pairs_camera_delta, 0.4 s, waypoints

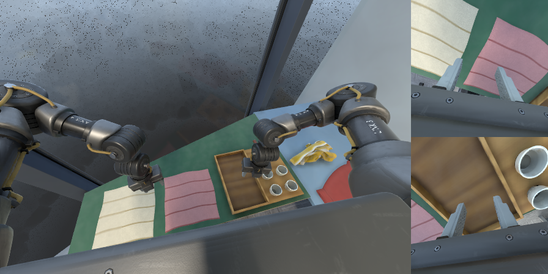R 214 181 657, 0 61 79, 99 8 -7, 49. L -218 208 580, 0 61 79, 91 -34 26, 59. Base. Camera 733, 0 -61 -79

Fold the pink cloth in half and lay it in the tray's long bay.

R: position x=-52 y=+11 z=-8 rotation rx=+0.1 ry=-19.8 rz=-25.1 grip=-3 | L: position x=+9 y=+20 z=+7 rotation rx=+0.0 ry=-19.4 rz=-25.3 grip=-10 | base forward=+0 left=+0 turn_left=+0.0
